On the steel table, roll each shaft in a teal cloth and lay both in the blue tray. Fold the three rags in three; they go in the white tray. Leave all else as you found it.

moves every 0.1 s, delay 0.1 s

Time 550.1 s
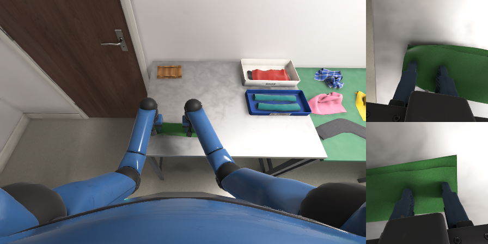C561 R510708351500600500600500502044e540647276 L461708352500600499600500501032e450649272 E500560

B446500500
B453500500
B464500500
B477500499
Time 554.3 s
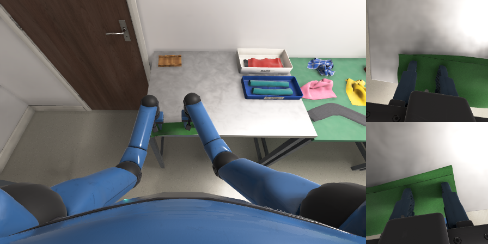C560 R509708361500600501600500502044e538643286 L462708358500600500600500502032e451647279 E500560

R500501486 L501501489
R500501487 L501501490
R500502489 L500501492
R500502491 L500501494
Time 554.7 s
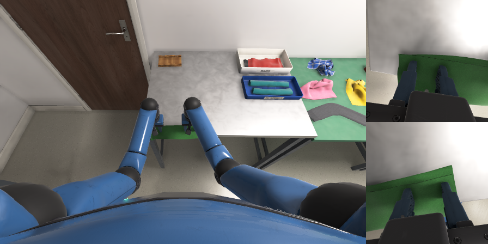C560 R509708355500600501600500502044e540645281 L462708353500600500600500502032e450649274 E500560

hold
R500501498
hold
hold
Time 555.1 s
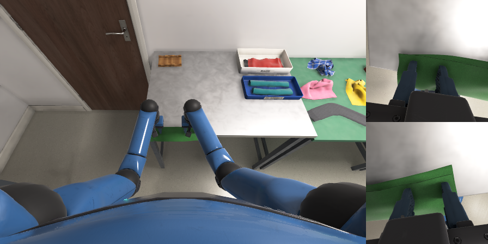C560 R509708353500600501600500502044e540646279 L462708352500600500600500502032e450649273 E500560

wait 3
L500495499500501500500
L500488499501502500504
L500484499502502500500
L500483498502502500500
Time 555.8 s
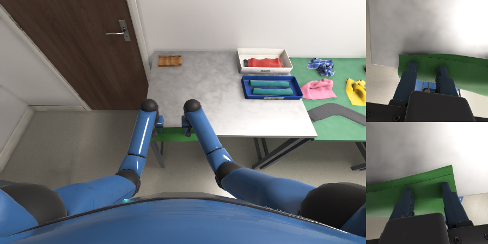C560 R509708353500600501600500502044e540646278 L462705351500600500600500500032e450649272 E500560

L501487498503502500500
L501492497503503500500
L501494496504506500500
L501494495506508501504
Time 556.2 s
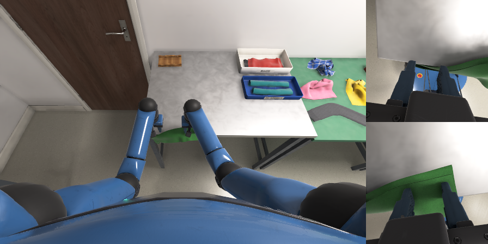C560 R509708353500600501600500502044e540646279 L463700350500600505600500497036e450650269 E500560

L501495493507509501500
L501495491508510501500
L501495490509512502500
L501496490510513503504
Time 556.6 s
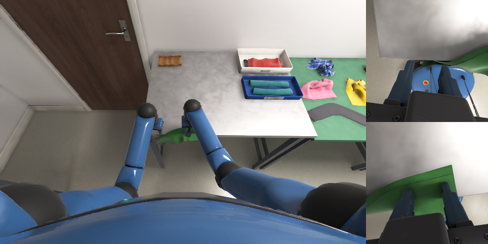C560 R509708353500600501600500502044e540646279 L463697347500599515598502483040e449652261 E500560

L501497490510513504500
L501497490510514504500
L502496489511514504500
L501496489511514505504
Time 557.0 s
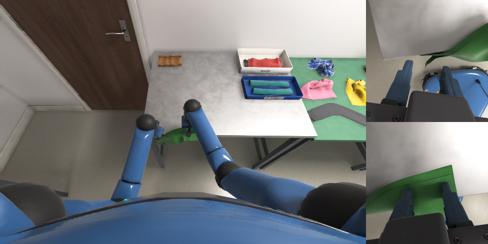C560 R509708353500600501600500502044e540646279 L464696343500595530592512464044e447654248 E500560

L501497490511513506500
L502498491511512506500
L501498492510512506500
L501499493510511507506
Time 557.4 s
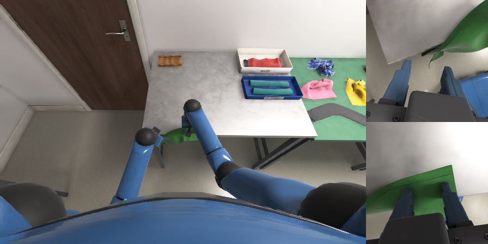C560 R509708353500600501600500502044e540646279 L464694338499589546582527449048e443653235 E500560

L501499494510511507500
L502500494510511507504
L502501494510510507500
L502502494510510508505
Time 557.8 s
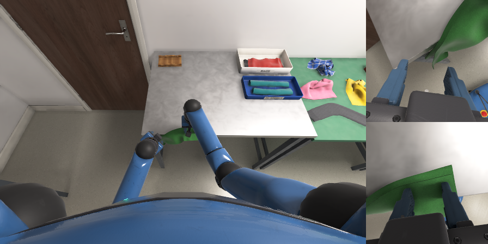C560 R509708353500600501600500502044e540646279 L465694335499582558570542442058e439651225 E500560

L501503494510510509500
L501504494510509509504
L501505494510509509500
L502505494510509509505
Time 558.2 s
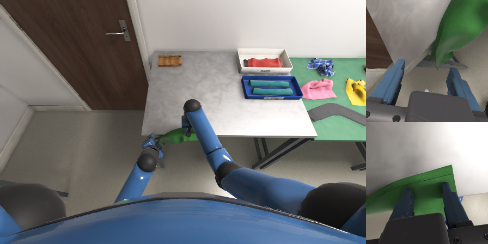C560 R509708353500600501600500502044e540646279 L465695333499572570554559440067e434649218 E500560

L502505494510508510500
L501506495510507510500
L501506496509506509500
L501507496509506509508
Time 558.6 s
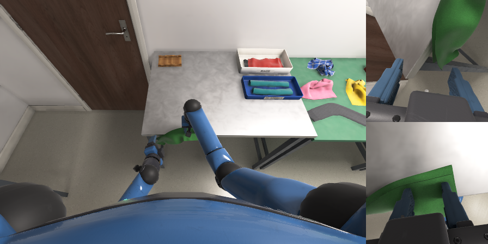C560 R509708353500600501600500502044e540646279 L466697330498558581534577445072e429647214 E500560

L501507497509506508500
L501506499508505508500
L501506500507504507500
L501506501506503506500
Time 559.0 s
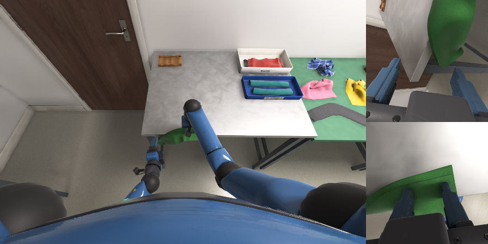C560 R509708353500600501600500502044e540646279 L467700328499548587521586453080e425646214 E500560

L499508503506502506500
L499509505506502506500
L500509506506502506500
L500509506505502505500
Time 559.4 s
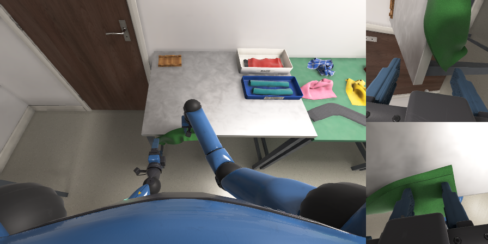C560 R509708353500600501600500502044e540646279 L467704330498538592508592462080e426647217 E500560

L500507506504502504500
L500506505503501503500
L500503503502500502500
hold
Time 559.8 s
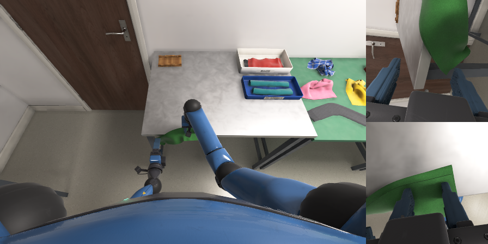C560 R509708353500600501600500502044e540646279 L467707332499532595502595468080e429648219 E500560

hold
R502502503500496500500
R504502506500491500500
R506502508500489500500
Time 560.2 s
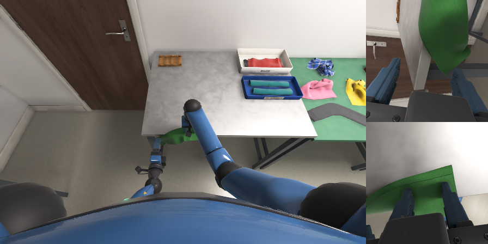C560 R509708353500600501600500503044e540646279 L467707333498531595501595469080e429649220 E500560

R507502510500488500500
R507502510500488500500
R508502510500488501500
R508502510500488501500
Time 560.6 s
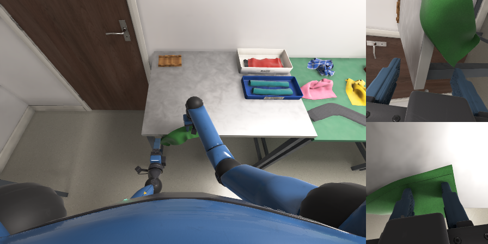C560 R512708356500600501598500520044e540645282 L467707333498531595501595469080e429649220 E500560

R508502510500488500500
R509502511500489500500
R510502511500490500500
R510502510500492500500
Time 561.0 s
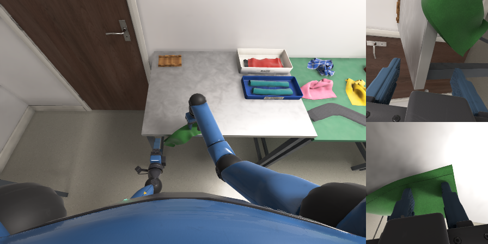C560 R516708361500600501592500539044e541644286 L467707333498531595501595469080e429649220 E500560

R510502510500494500500
R511502510500496500500
R511502509500498500500
R512502509500498500500
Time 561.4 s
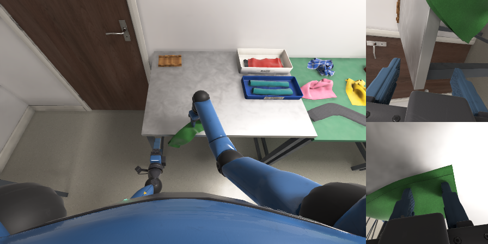C560 R520708366500600501588500547044e542642289 L467707333498531595501595469080e429649220 E500560

R514502510
R514502510500499500500
R514502509500499500500
R514502508500499500500
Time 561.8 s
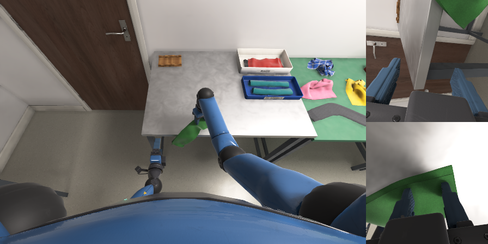C560 R525708369500600501587500549044e543640292 L467707333498531595501595469080e429649220 E500560

R514502508500499500500
R513502508
R511502507500499500500
R510502506
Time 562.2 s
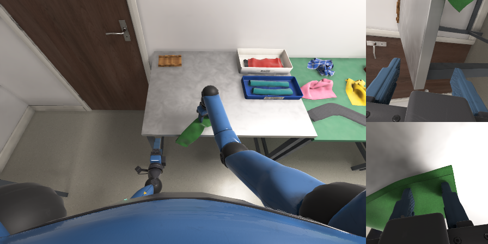C560 R531708373500600501586499550044e545639295 L467707333498531595501595469080e429649220 E500560

R508502505
hold
R502502501
hold
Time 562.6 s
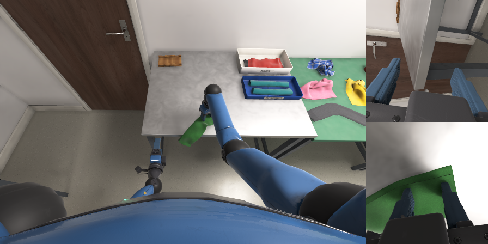C560 R534708375500600501586499551044e546638296 L467707333498531595501595469080e429649220 E500560

hold
hold
hold
hold
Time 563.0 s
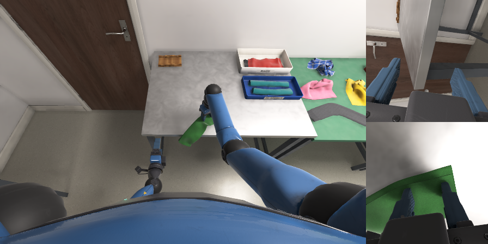C560 R534708375500600501586499551044e546638297 L467707333498531595501595469080e429649220 E500560

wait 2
R505502502499499501500
R510502505499498501500
R514502507500497500500
R515502508500497500500
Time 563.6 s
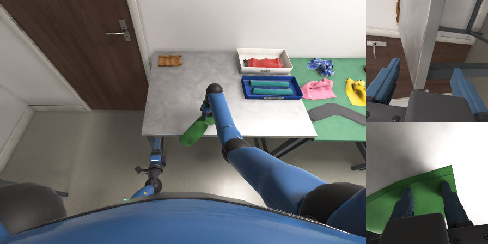C560 R535708376500600501585500552044e547637298 L467707333498531595501595469080e429649220 E500560

R516502508500497500500
R518502508500498500500
R517502506500498500500
R517502504
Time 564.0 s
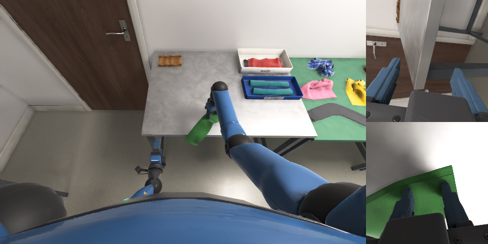C560 R543708380500600501583500556044e549635301 L467707333498531595501595469080e429649220 E500560

R516502502
R515502500499501500500
R515502498499502500500
R515502497500503500500
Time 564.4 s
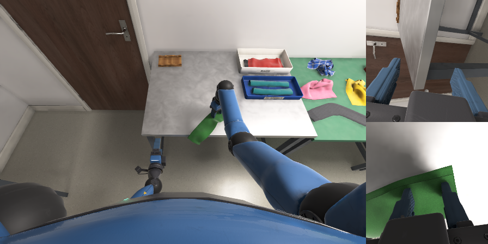C560 R549708381500600501582500557044e552634302 L467707333498531595501595469080e429649220 E500560

R515502497500504500500
R515502497500504500500
R514502497500505500500
R513502496499505500500
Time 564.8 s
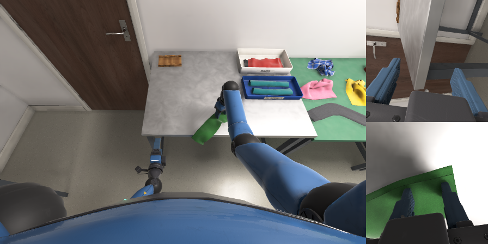C560 R555708380500600501585499553044e555635301 L467707333498531595501595469080e429649220 E500560

R512502494499506500500
R512502492500507500500
R512502489500508500500
R512502487499509501500
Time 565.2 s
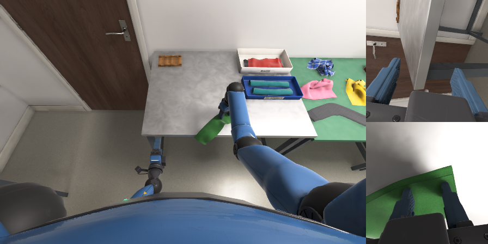C560 R560708378500600501589499546044e557637298 L467707332498531595501595469080e429649220 E500560

R511502486499510501500
R510502486500510500500
R508502487500508500500
R507502490499506500500
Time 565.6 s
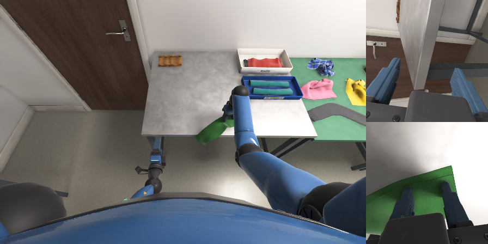C560 R566708372500600501595500531044e558641293 L467707333498531595501595469080e429649220 E500560

hold
R502502498
hold
hold
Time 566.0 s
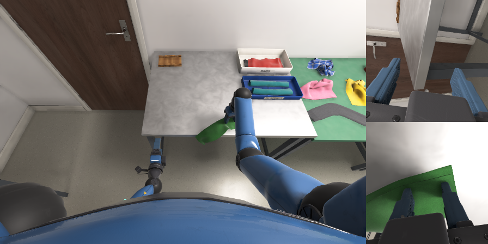C560 R567708370500600501596500526044e559642290 L467707332498531595501595469080e429649220 E500560

R500502499
hold
R499502499 B500499500
R497502499 B500497500
R496502499 B500496500
R496502499 L501500500 B500496500
R495502499 B500495500
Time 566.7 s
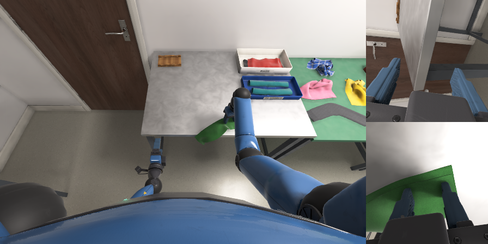C560 R566708370500600501596499526044e559642290 L467707333498531595501595469080e429649220 E500560

R494502499 B500494500
R493502500 B500493500
R492502499 B500492500
R492502499 B500491500
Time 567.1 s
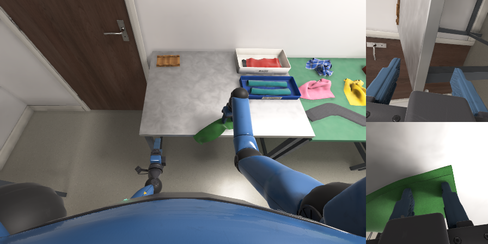C560 R564708370500600501597499526044e558642290 L467708332498531595501595469080e429649220 E500560

R491502499 B500491500
R490502499 B500490500
R488502500 B500489500
R488502500 B500488500
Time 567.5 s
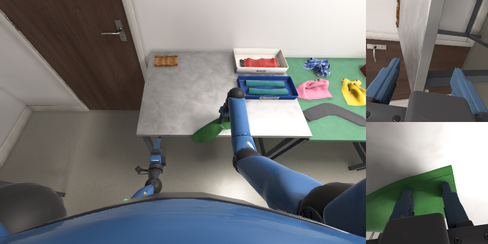C560 R560708370500600501597500526044e556642290 L467708333498531595501595469080e429649220 E500560

R488502499 B500488500
R487502499 B500487500
R486502500 B500487500
R485502500 B500486500
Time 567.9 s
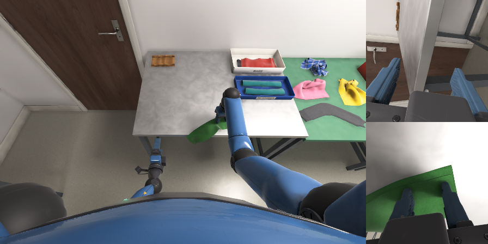C560 R554708370500600501596500526044e554642290 L467708333498531595501595469080e429649220 E500560

R485502499 B500485499
R485502499 B500485500
R484502499 B500485500
R484502500 B500484500
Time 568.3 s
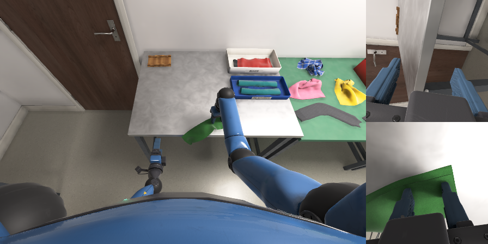C560 R547708370500600501597500526044e552642290 L467708333498531595501595469080e429649220 E500560

R483502500 L500500500 B500484500
R483502499 B500484500
R483502500 B500483499
R483502500 B500483500
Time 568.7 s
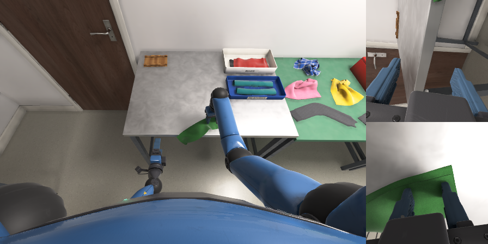C560 R540708370500600501597499526044e549642290 L467708333498531595501595469080e429649220 E500560

R483502500 B500483500
R483502500 B500483500
R482502500 B500483500
R483502500 B500484500
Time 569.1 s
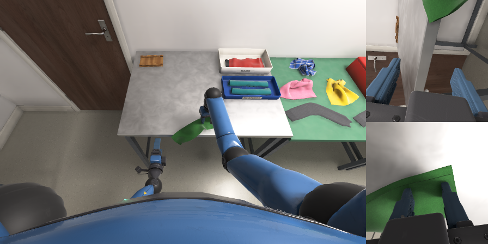C560 R534708370500600501596500526044e547641291 L467708332498531595501595469080e430649220 E500560

R483502500 B500484500
R483502500 B500483500
R483502500 B500483499
R483502500 B500484499
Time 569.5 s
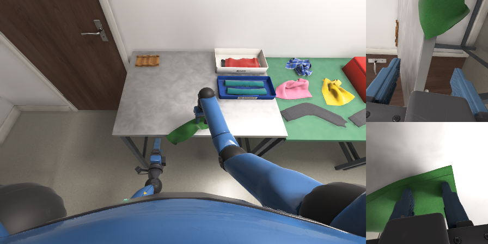C560 R526708370500600501597499526044e544640292 L467708332498531595501595469080e430649220 E500560

R484502500 B500485500
R485502499 B500485500
R485502499 B500485500
R485502500 B500486500
